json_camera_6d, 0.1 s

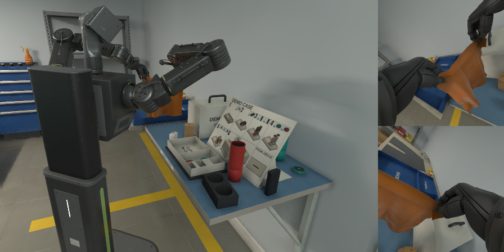R -57 -255 1292, 1 82 57, 16 -56 81, 0, tips 14 37 104, 17 50 104, 4 44 106, -11 42 103, -23 43 92. L -240 -254 1272, 28 84 46, -34 54 -77, 0, tips 14 -46 102, 19 -57 105, 3 -49 105, -11 -48 102, -23 -49 92. Base. Camera 1357, 3 -93 -36
{"right": {"position": [-0.057, -0.255, 1.292], "rotation": [-0.987, -0.082, 0.136, 0.158, -0.562, 0.812], "gripper": 0.000, "thumb": [0.014, 0.037, 0.104], "index": [0.017, 0.050, 0.104], "middle": [0.004, 0.044, 0.106], "ring": [-0.011, 0.042, 0.103], "little": [-0.023, 0.043, 0.092]}, "left": {"position": [-0.240, -0.254, 1.272], "rotation": [0.897, -0.055, -0.439, -0.345, 0.536, -0.771], "gripper": 0.000, "thumb": [0.014, -0.046, 0.102], "index": [0.019, -0.057, 0.105], "middle": [0.003, -0.049, 0.105], "ring": [-0.011, -0.048, 0.102], "little": [-0.023, -0.049, 0.092]}, "base": [0.000, 0.000, 0.000]}

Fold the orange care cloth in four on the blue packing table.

{"right": {"position": [-0.059, -0.255, 1.292], "rotation": [-0.987, -0.080, 0.136, 0.158, -0.563, 0.812], "gripper": 0.000, "thumb": [0.015, 0.055, 0.095], "index": [0.017, 0.043, 0.102], "middle": [0.004, 0.037, 0.102], "ring": [-0.011, 0.042, 0.103], "little": [-0.023, 0.043, 0.092]}, "left": {"position": [-0.241, -0.254, 1.272], "rotation": [0.896, -0.057, -0.440, -0.344, 0.537, -0.771], "gripper": 0.000, "thumb": [0.015, -0.060, 0.095], "index": [0.018, -0.046, 0.102], "middle": [0.004, -0.043, 0.102], "ring": [-0.011, -0.048, 0.102], "little": [-0.023, -0.049, 0.092]}, "base": [-0.001, -0.028, 0.054]}
